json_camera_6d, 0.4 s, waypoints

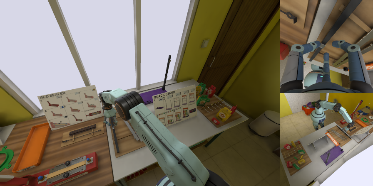R -219 248 829, 10 90 43, 93 -24 27, 37, tips 0 -27 146, 23 13 146, -22 13 146. Base. Camera 1578, 0 -75 -66
{"arm": {"position": [-0.219, 0.248, 0.829], "rotation": [-0.341, -0.373, 0.863, 0.934, -0.237, 0.267], "gripper": 0.037, "thumb": [0.000, -0.027, 0.146], "index": [0.023, 0.013, 0.146], "middle": [-0.022, 0.013, 0.146]}, "base": [0.000, 0.000, 0.000]}

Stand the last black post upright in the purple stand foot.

{"arm": {"position": [-0.219, 0.276, 0.851], "rotation": [-0.349, -0.371, 0.861, 0.931, -0.243, 0.273], "gripper": 0.038, "thumb": [0.000, -0.027, 0.146], "index": [0.023, 0.013, 0.146], "middle": [-0.023, 0.013, 0.146]}, "base": [0.000, 0.000, 0.000]}
